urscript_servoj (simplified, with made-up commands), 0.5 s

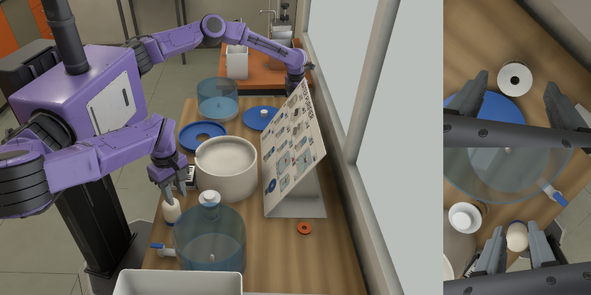R joints 126 43 58 135 -56 -83 -44, 351 -125 171, 7 -3 -100, -47 -88 -1, 32. L joints 106 49 31 50 -35 -67 -130, 587 579 72, 11 11 -99, 70 -72 0, 78. Torso joints 677. Base. Camera 694 -674 850, -27 73 -63, 95 31 -5
right: servoj([2.1920, 0.7579, 1.0195, 2.3636, -0.9797, -1.4469, -0.7766])
right: rq_move(169)
left: servoj([1.8551, 0.8607, 0.5376, 0.8737, -0.6178, -1.1632, -2.2664])
left: rq_move(43)
set_torso([0.677])
set_base([0.000, 0.000, 0.0000])

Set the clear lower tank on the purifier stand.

right: servoj([2.3001, 1.1346, 0.8634, 2.2434, -0.8699, -1.6494, -0.8589])
left: servoj([1.8540, 0.8601, 0.5382, 0.8716, -0.6173, -1.1635, -2.2672])
